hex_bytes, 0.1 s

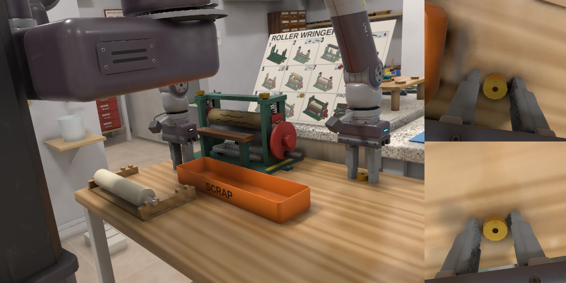R 307 311 755, 0 100 0, -63 0 78, 38. L -112 310 936, -1 100 -1, -70 0 71, 38. Base. Camera 324, -3 26 97, 99 10 0

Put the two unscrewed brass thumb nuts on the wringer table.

8008008008008008008C1800800800800800800955800800800
